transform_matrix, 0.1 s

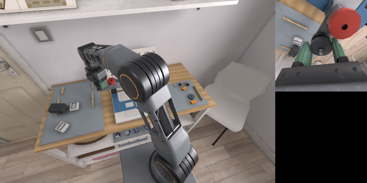R 503 232 272, -1 0 -100, -77 -64 0, 49. Base. Head -15 50. Camera 14 147 737, 62 -17 -77, -26 -97 0
matrix: 0.640 -0.768 -0.008 0.503 -0.768 -0.640 0.004 0.232 -0.008 0.004 -1.000 0.272; gripper: 0.049
base: 0.000 0.000 0.000
head: -0.261 0.872

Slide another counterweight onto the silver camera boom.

matrix: 0.640 -0.768 -0.008 0.503 -0.768 -0.640 0.003 0.233 -0.007 0.004 -1.000 0.265; gripper: 0.039
head: -0.260 0.872
